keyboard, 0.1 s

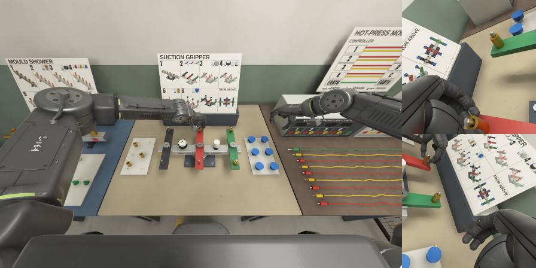R 326 423 379, -1 100 0, -64 0 76, 40, tips 13 13 105, 20 65 105, 5 66 105, -8 33 55, -18 32 50. L -6 516 433, 0 100 0, -71 0 -71, 15, tips 13 -26 105, 21 -53 105, 6 -54 106, -9 -36 47, -18 -35 43. Base. Head 0 52. Camera 646, 0 79 61, 100 0 0

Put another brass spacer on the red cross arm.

L> a5 r11 s2 z13 ring 0 2 4 little 0 2 4
